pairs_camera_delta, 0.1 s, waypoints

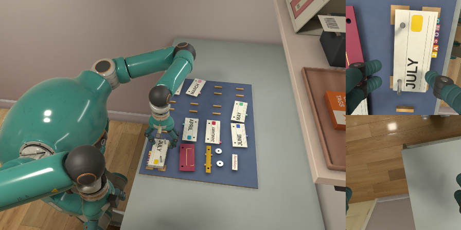R -161 258 708, 0 71 70, 27 -68 68, 126, tips 0 -75 146, 12 74 147, -12 74 147. L -40 105 1123, 1 71 70, -99 -9 11, 54, tips 0 36 145, 12 -35 147, -12 -35 147. Base. Camera 1754, 0 -71 -70

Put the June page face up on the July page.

R: position x=+0 y=+0 z=+0 | L: position x=+97 y=-37 z=+9 rotation rx=+0.0 ry=-0.7 rz=+0.0 grip=+5 thumb thumb_x=+0 thumb_y=+2 thumb_z=+0 index index_x=+0 index_y=-2 index_z=+0 middle middle_x=+0 middle_y=-2 middle_z=+0 | base forward=+0 left=+1 turn_left=+0.0
